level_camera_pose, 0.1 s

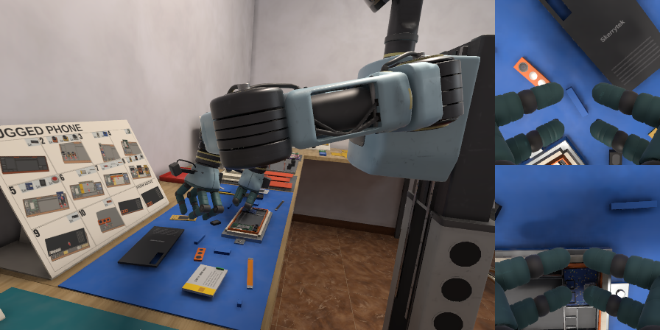R 2 305 785, -24 97 10, 23 -4 97, 9, tips 19 -13 109, 19 12 108, -19 13 108, -19 -13 108. L -112 268 599, -19 97 -17, -67 0 75, 20, tips 19 18 109, 19 -18 109, -19 -19 109, -19 19 109. Base. Camera 326, 1 21 98, 100 -6 0
R501576446476597510523496597009t500500500i500500500m500500500r500500500 L472567400481597483433500575020t500500500i500500500m500500500r500500500 B500500500

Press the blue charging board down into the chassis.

R501578446476597510523496597011t500499500i500501501m500501501r500499501
